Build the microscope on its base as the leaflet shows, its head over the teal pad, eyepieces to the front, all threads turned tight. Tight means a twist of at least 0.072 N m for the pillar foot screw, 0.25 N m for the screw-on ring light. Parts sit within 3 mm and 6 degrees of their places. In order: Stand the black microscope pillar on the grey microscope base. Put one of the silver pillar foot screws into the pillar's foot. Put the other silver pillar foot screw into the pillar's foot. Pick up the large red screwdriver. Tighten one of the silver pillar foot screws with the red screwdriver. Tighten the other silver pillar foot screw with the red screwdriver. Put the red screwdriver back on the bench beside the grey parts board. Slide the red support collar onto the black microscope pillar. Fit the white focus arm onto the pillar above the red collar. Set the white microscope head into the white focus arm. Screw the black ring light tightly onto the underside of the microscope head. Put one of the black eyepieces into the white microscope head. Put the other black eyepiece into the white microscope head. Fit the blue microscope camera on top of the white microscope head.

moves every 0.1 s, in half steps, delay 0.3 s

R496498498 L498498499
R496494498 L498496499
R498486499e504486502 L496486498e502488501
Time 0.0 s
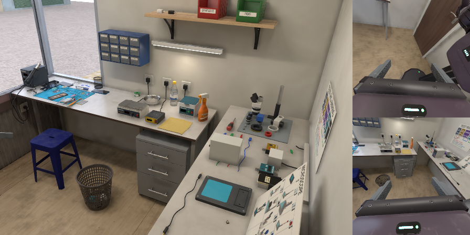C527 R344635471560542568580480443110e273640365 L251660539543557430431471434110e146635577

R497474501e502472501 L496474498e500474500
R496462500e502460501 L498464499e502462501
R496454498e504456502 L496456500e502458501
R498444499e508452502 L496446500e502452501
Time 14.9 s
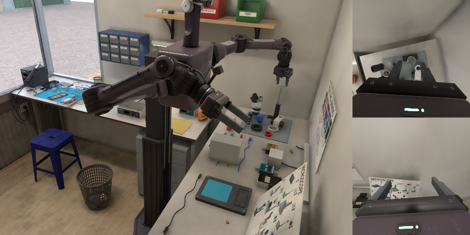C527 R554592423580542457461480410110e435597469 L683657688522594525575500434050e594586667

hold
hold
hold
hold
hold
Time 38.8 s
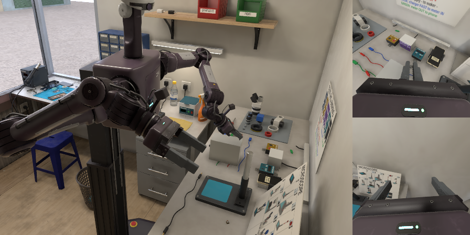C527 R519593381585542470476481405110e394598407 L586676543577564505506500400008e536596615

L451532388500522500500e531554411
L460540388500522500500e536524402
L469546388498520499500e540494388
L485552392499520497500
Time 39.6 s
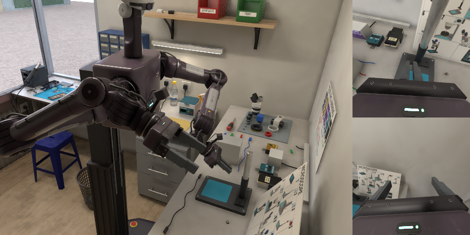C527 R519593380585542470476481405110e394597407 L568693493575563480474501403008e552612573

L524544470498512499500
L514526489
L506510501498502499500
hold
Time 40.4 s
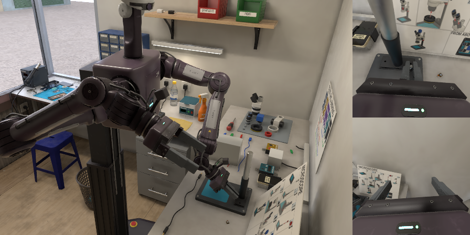C527 R519593381585542470476480405110e394597407 L574710476573561469461500408008e552606545

hold
L500498504
L499498506
hold
hold
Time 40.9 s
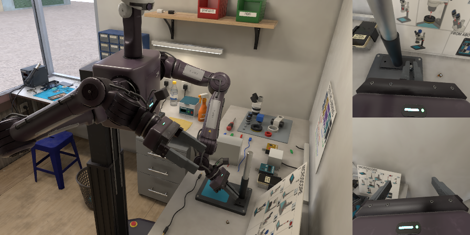C527 R519593380585542470476481405110e394597407 L574710476573561469461500408008e552606545

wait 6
L508498497499502502500
L516498495
L519498494
L516500495497500501500e501502503
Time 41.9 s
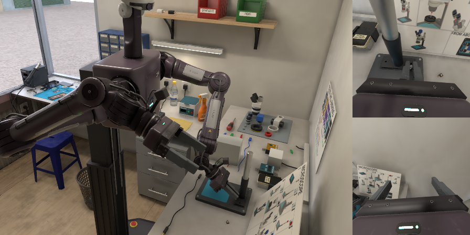C527 R519593380585542470476481405110e394597407 L574710476573561469461500408008e552606545

L511504496e501508507
L504508500e499514506
L499508502e497516505
L499508502e497514505
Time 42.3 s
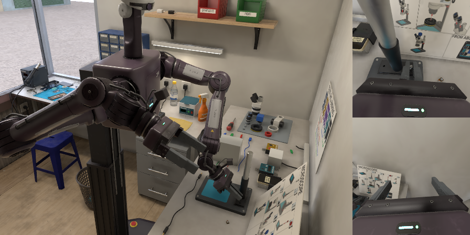C527 R519593380585542470476481405110e394598407 L578710474572562468460499408008e552605545

L499510502e496516503
L499510502e498512504
L499504502e498510504
hold
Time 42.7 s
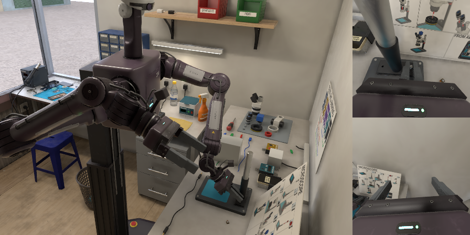C527 R519593381585542470476481405110e394597407 L579712474572562468460498408008e552608547

hold
L498506504
L498512504
hold
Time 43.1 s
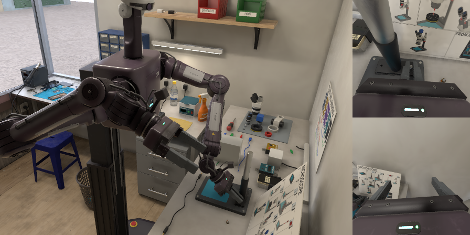C527 R519593380585542470476481405110e394598407 L579713474572562467460498408008e551610548

L499502502
hold
hold
L499502502502500501510
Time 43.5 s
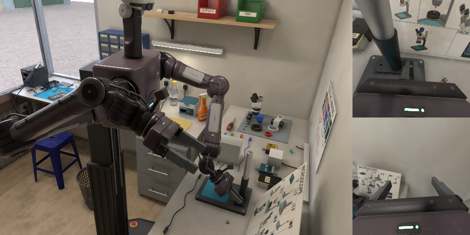C527 R519593380585542470476481405110e394598407 L579715474572561467460498408008e551611547

L499502502502500501506
hold
hold
hold
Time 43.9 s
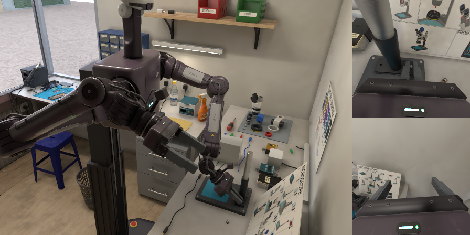C527 R519593381586542470476481405110e394598407 L579715474572561468460498408008e551611547

hold
hold
hold
L479484512
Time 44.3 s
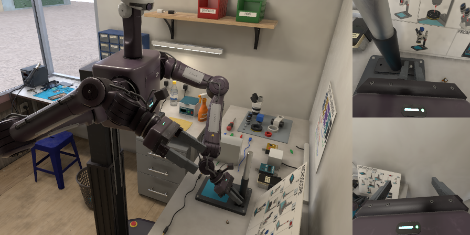C527 R519593380585542470476481405110e394598407 L579715474572562468460499408014e551611547

L462468523
L458450539498496499500
L462442559498494499500
L475438581499492497500
L488438601499490497508
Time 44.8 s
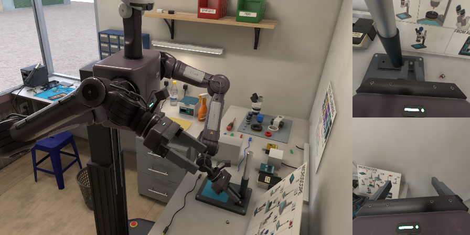C527 R519593380585542470476481405110e394598407 L575712476572562468460499408014e552609550

L501440610501490498500
L515444613501488498500
L527452612499486497500
L533458608501486498500e484432572
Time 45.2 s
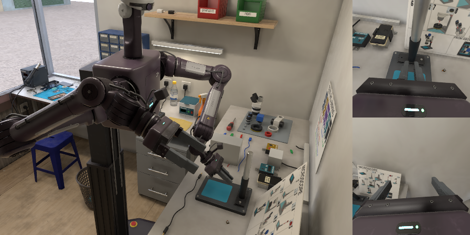C527 R519593381586542470476481405110e394598407 L569698493574561472465498406014e555601565

L530470587501488498500e470480606
L525482566500490500500e460522616
L522486558500490500500e458526593
L521486553499492497500e465514570
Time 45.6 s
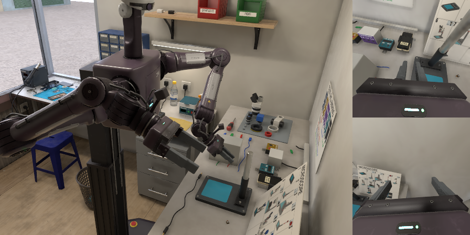C527 R519593380586542470477481405110e394598407 L575687519577560480475499403022e551586588

L529484563501490498500e455508572
L543482589500484500500e429514592
L554484607498480499500e411528598
L555490614501478498500e405534582
